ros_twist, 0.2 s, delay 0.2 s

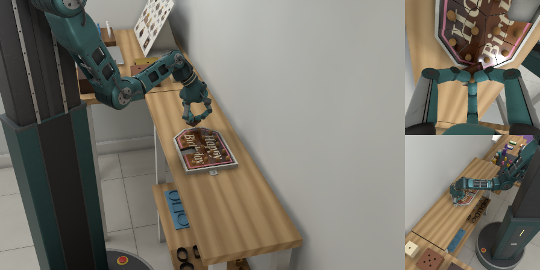R 76 453 51, 0 1 -100, -68 -73 0, 8, tips 0 -13 135, 10 6 135, -10 6 135. Base. Camera 1023 -498 856, -58 61 -54, 71 70 3

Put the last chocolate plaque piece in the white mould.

twist: {linear: {x: 0.138, y: -0.187, z: -0.012}, angular: {x: -0.01, y: 0.00, z: -1.03}}
gripper: {position: 0.000}
thumb: {thumb_x: 0.000, thumb_y: 0.000, thumb_z: 0.000}
index: {index_x: 0.000, index_y: 0.000, index_z: 0.000}
middle: {middle_x: 0.000, middle_y: 0.000, middle_z: 0.000}
cmd_vel: {linear: {x: 0.000, y: 0.000}, angular: {z: 0.00}}
